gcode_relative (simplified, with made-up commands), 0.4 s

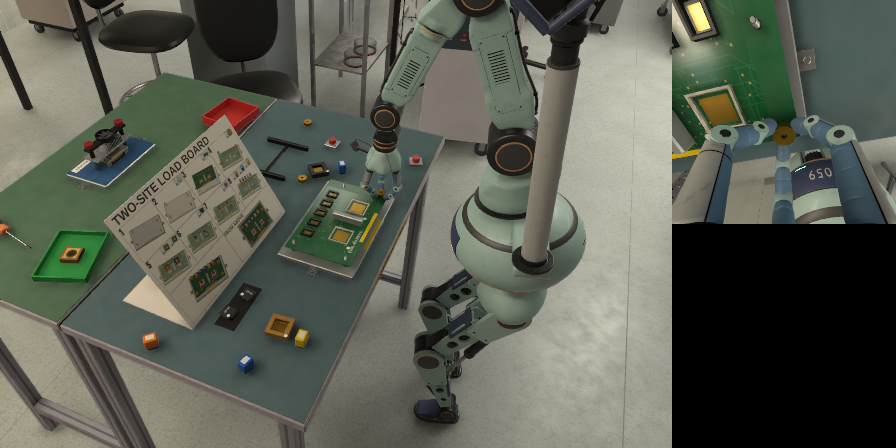R 275 -7 48, 0 0 -100, -80 -60 0, 19, tips 0 -17 145, 16 8 146, -16 8 146. Base. Camera 160 1122 987, 15 -71 -68, -98 -21 1

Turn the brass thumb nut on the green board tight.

G91 G1 X0.6 Y-0.2 Z-0.5 A0.1 B0.0 C10.9 S29.0
M100 (thumb) 0.0 -16.2 4.7
M100 (index) 19.4 9.4 8.0
M100 (middle) -19.0 8.7 7.3
